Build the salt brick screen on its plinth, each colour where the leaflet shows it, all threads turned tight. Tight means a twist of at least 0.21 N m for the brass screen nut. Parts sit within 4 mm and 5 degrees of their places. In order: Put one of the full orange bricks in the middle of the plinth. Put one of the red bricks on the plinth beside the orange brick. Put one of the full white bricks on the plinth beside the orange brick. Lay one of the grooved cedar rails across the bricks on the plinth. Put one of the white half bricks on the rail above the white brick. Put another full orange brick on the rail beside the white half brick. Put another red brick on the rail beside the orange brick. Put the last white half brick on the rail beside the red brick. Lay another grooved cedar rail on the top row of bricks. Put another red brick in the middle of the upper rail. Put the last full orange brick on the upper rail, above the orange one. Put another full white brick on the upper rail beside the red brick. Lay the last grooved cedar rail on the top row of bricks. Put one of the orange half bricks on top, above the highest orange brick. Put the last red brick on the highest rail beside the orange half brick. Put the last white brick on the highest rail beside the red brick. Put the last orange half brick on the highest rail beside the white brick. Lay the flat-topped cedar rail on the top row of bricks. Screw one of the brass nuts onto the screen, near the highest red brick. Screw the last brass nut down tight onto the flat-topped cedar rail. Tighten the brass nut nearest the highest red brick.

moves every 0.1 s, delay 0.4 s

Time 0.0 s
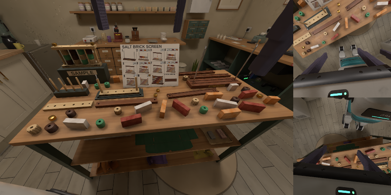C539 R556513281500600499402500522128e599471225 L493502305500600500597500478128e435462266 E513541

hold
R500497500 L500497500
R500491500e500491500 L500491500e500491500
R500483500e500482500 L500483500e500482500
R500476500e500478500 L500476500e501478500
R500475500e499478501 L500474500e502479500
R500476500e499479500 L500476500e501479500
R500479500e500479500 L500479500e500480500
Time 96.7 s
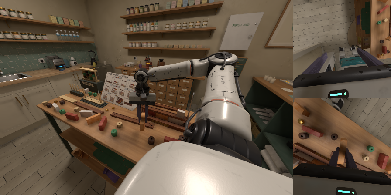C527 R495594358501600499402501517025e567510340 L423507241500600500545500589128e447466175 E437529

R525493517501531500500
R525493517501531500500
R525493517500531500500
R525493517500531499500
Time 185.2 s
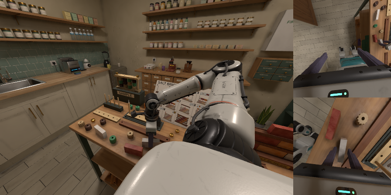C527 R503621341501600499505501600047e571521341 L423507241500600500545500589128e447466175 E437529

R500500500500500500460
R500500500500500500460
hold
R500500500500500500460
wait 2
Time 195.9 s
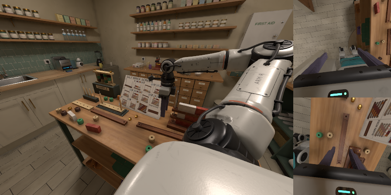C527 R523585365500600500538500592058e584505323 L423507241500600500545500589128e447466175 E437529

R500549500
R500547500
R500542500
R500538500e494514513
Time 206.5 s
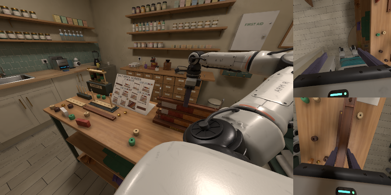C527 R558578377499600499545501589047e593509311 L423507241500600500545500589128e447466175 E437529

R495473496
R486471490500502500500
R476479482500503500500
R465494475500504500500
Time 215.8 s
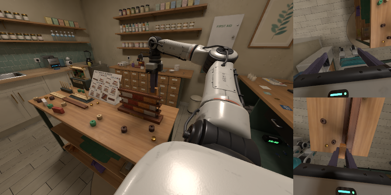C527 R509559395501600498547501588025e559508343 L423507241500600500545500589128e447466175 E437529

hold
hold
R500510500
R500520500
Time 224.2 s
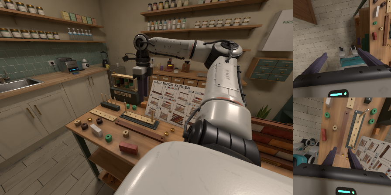C527 R493562367500600499536501593048e562506341 L423507241500600500545500589128e447466175 E437529

R482537469500497500500
R481538468500497501500
R481538468499497501500
R481538469499497501500
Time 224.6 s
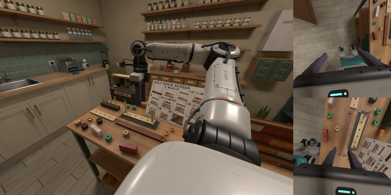C527 R488574358501600499533500594048e560508342 L423507241500600500545500589128e447466175 E437529

R481537470500497501500
R482534472500497501500
R485528476
R489522482500499501500
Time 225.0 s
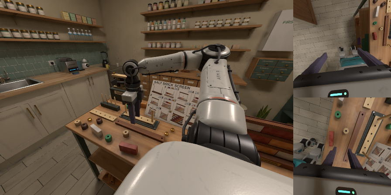C527 R481588346501600499530500596048e552507345 L423507241500600500545500589128e447466175 E437529

R494512491500499501500
R498503497
R499499500
hold
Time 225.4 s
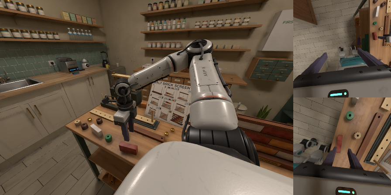C527 R474602334501600500527500596048e539503347 L423507241500600500545500589128e447466175 E437529

R500502501
R500511501
R500522500
R500529500
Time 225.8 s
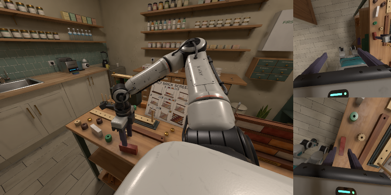C527 R473604333501600500526500597048e539503347 L423507241500600500545500589128e447466175 E437529

R500531500
R500527500
R500520500
R500510500
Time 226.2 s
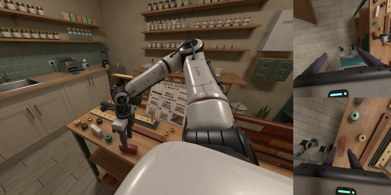C527 R473611333501600500526500597048e534505348 L423507241500600500545500589128e447466175 E437529

hold
R500500500
R500500500499500500460
R500500500499500500460
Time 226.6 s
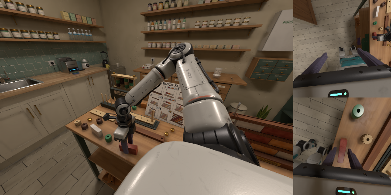C527 R473621333501600500526500597048e530508349 L423507241500600500545500589128e447466175 E437529

R500500500500500500460
R500500500501500500463
hold
hold
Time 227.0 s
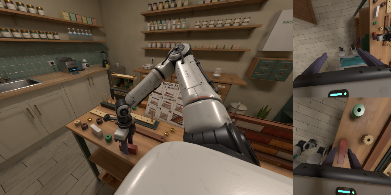C527 R473621333501600499526501597037e530508350 L423507241500600500545500589128e447466175 E437529

hold
hold
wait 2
R500488500
R500475500
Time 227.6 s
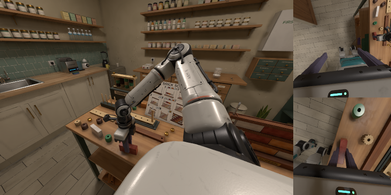C527 R473621333501600500526500597025e530508349 L423507241500600500545500589128e447466175 E437529

R500462500
R502454502
R512455509500501500500
R523462516500502499500
R528470519500502499500e545524498
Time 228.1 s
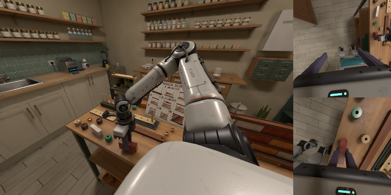C527 R473612333500600500526500597025e535505348 L423507241500600500545500589128e447466175 E437529

R528476519500502499500e541527497
R529479519500502499500e534506488
R533476523501503499500e531483477
R537472525501504499500e531478472
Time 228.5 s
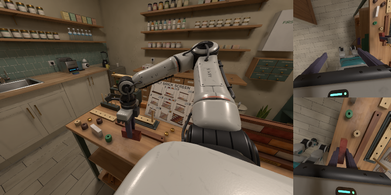C527 R481595339500600499528501596025e553509346 L423507241500600500545500589128e446466175 E437529

R538472525500503499500e527482472
R537472526500503499500
R537472526501503499500
R537472525501503499500
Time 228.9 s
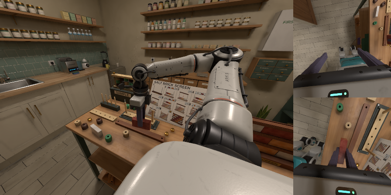C527 R495585348500600499531501595025e568507338 L423507241500600500545500589128e447466175 E437529

R537472525501503499500
R536472525500503500500
R536472525500503500500
R536473524500503499500e504491488
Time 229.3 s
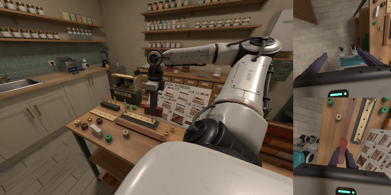C527 R511573359500600499535501594025e578502327 L423507241500600500545500589128e447466175 E437529

R536473524501503499500e500489490
R535473524501503499500
R534473523501503499500
R530477521500503499500
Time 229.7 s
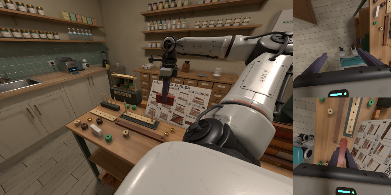C527 R528560371500600498540502592025e582500320 L423507241500600500545500589128e446467175 E437529

R524481517
R516487511501501499500
R507494504
hold
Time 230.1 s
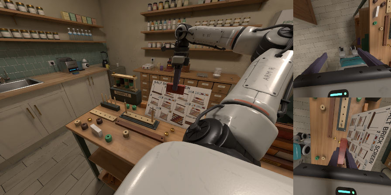C527 R542549381500600498544502590025e581498319 L423507241500600500545500589128e446466175 E437529

hold
hold
R500499500 B498500500
R500499500 B493500500
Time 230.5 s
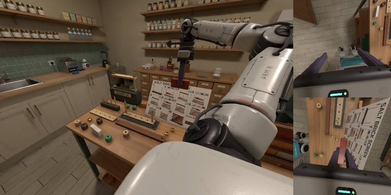C527 R545547383501600499544501590025e580497319 L423507241500600500545500589128e447466175 E437529

B485500500
B477500500
B469500500
B461500501
B455500501
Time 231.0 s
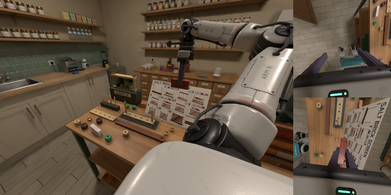C527 R545547383501600499544501590025e581497319 L423507241500600500545500589128e447466175 E437529

B449500500
B443500500
B439500501
B435500501
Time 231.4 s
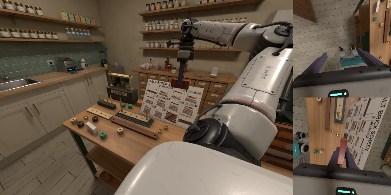C527 R545547383501600499544501590025e583497318 L423507241500600500545500589128e449466173 E437529

B433500500
B431500500
B430500501
B430500501
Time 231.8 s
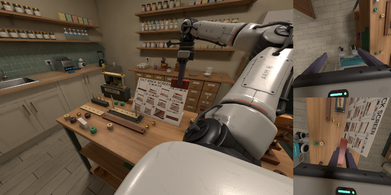C527 R545547383501600499544501590025e584497318 L423507241500600500545500589128e450466173 E437529

B431500501
B433500501
B437500500
B441500500
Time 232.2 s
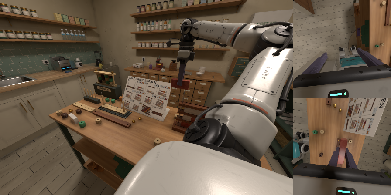C527 R545547383501600499544501590025e584497318 L423507241500600500545500589128e450466173 E437529

B445500501
B451500501
B458500500
B465500500
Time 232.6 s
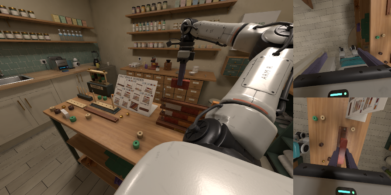C527 R545547383500600499544501590025e583497318 L423507241500600500545500589128e449466173 E437529

B472500500
B479500500
B487500500
hold
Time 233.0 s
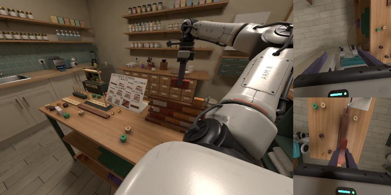C527 R545547383500600499544501590025e582497319 L423507241500600500545500589128e448466174 E437529

hold
R498501501 B500500500
R497511502
R495522502
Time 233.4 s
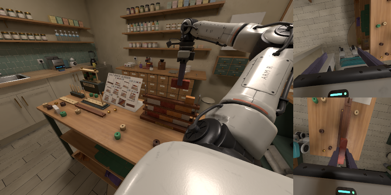C527 R545547383500600499544501590025e580497320 L423507241500600500545500589128e446466175 E437529

R494526503
R496525502
R499524500
R501524499
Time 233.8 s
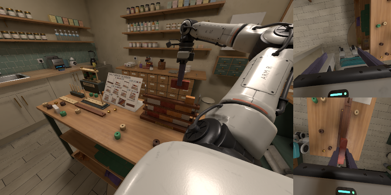C527 R544552383501600499544501590025e581499321 L423507241500600500545500589128e446466175 E437529

R502523499
R502521499
R501515499
R500509500
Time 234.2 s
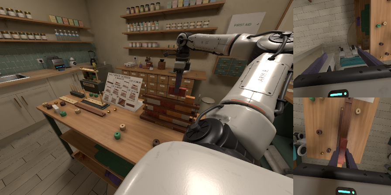C527 R543563384501600499544501590025e583502321 L423507241500600500545500589128e446466175 E437529

R500504500
R500501500500499500500
hold
hold
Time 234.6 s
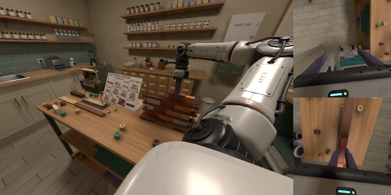C527 R543570383501600499544501590025e584504321 L423507241500600500545500589128e447466175 E437529

R500502500500500500522
hold
hold
hold
hold
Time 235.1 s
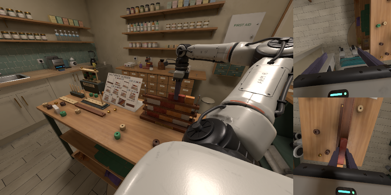C527 R543571384500600499544500590025e584504321 L423507241500600500545500589128e447466175 E437529

R500500500
R500498500
R500488500
R499477499
R494471495
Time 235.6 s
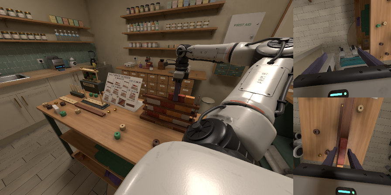C527 R543571383500600499544501590047e584504321 L423507241500600500545500589128e447466175 E437529

R486471489500501500500
R474484481500502500500
R465498474499503500500
R461505472499503500500
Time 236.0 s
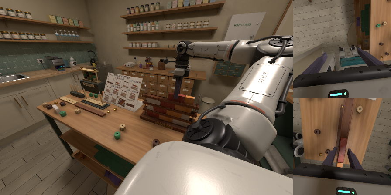C527 R543564383500600499544500590047e583502320 L423507241500600500545500589128e447466175 E437529

R460506472500503500500
R462506472500503501500
R465506474500503501500
R471505479
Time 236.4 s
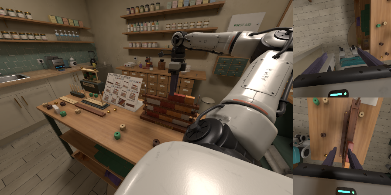C527 R529559373501600499547500588047e581498320 L423507241500600500545500589128e447466175 E437529

R478504484499501501500
R488502491499501501500
hold
hold
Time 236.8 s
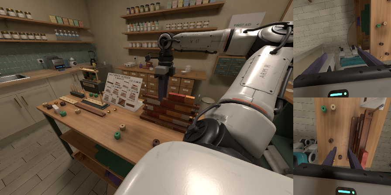C527 R515562363501600500551499586047e577495322 L423507241500600500545500589128e447466175 E437529

hold
hold
B503500500
B508500500
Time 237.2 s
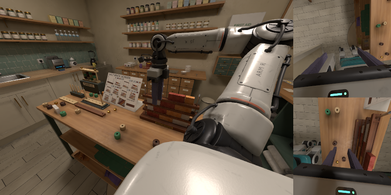C527 R511562359501600499552500586047e576495323 L423507241500600500545500589128e447466175 E437529

B515500500
B521500500
B526500501
B531500501
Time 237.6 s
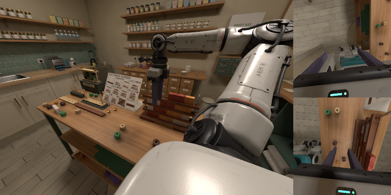C527 R511562359500600499552500586047e575495323 L423507241500600500545500589128e446466175 E437529

B537500501
B542500500
B547500500
B552500501
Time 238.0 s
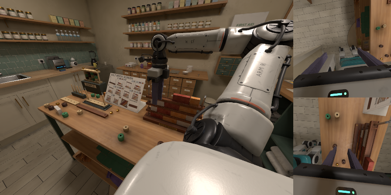C527 R511562359500600499552500586047e574495323 L423507241500600500545500589128e445466176 E437529

B556500501
B559500501
B562500501
B565500501
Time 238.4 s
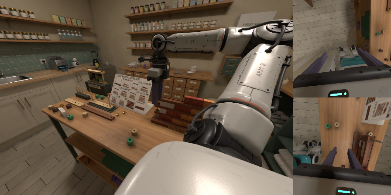C527 R511562359500600499552500586047e576495323 L423507241500600500545500589128e446466175 E437529

B568500501
B570500501
B571500501
B572500502
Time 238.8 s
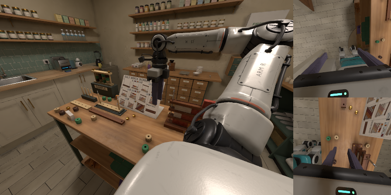C527 R511562359500600499552500586047e572495324 L423507241500600500545500589128e443466176 E437529

B573501502
B573500501
R499500500 B573500501
B572500501
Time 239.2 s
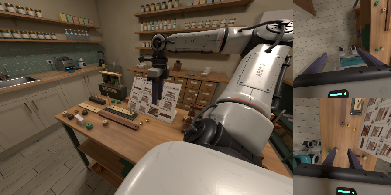C527 R511562359501600499552500586047e572495324 L423507241500600500545500589128e443466177 E437529

B570500501
B568500501
B566500501
B564500501
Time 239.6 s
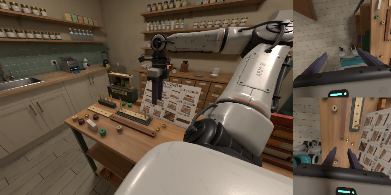C527 R511562359501600499552500586047e576495323 L423507241500600500545500589128e447466175 E437529

B561500501
B557500501
B552500501
B548500501
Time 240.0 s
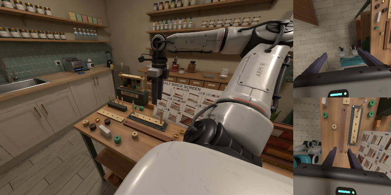C527 R511562359501600499552500586047e576495323 L423507241500600500545500589128e447466175 E437529

B544500501
B539500501
B533500500
B528500500
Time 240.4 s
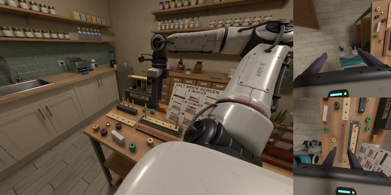C527 R511562359501600499552500586047e574495324 L423507241500600500545500589128e445466176 E437529

B522500500
B517500500
B511500500
hold
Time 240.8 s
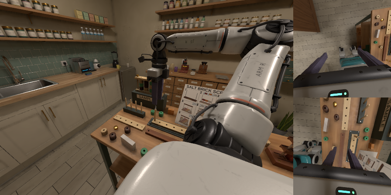C527 R511562359501600499552500586047e575495323 L423507241500600500545500589128e446466175 E437529

hold
hold
hold
hold
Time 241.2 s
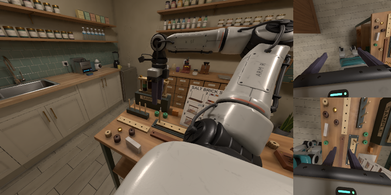C527 R511562359501600499552500586047e576495323 L423507241500600500545500589128e447466175 E437529

hold
hold
R493509495500501500500
R485520490
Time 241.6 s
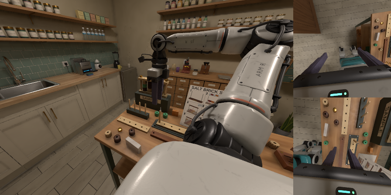C527 R511562359501600499552500586047e576495323 L423507241500600500545500589128e447466175 E437529

R478529486500501500500
R473534483500502500500
R471537481500503500500
R470538480500503501500
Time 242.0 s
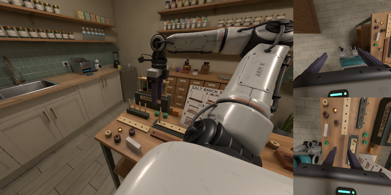C527 R509565358501600499552500585047e574495324 L423507241500600500545500589128e446466175 E437529

R470538480500503501500
R470538480500503501500
R471537481
R473535483500502501500
